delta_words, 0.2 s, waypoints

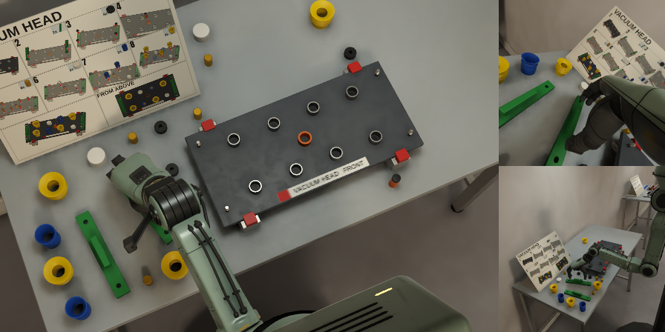R -210 1343 399, 0 100 0, -66 0 75, 89, tips 20 2 149, 30 110 150, 8 111 150, -13 48 80. Base. Camera 2245, 1 94 33, 100 -1 0

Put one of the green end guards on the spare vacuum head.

R right 1 down 8 close 8t500505500i500494500m500495500r500500500
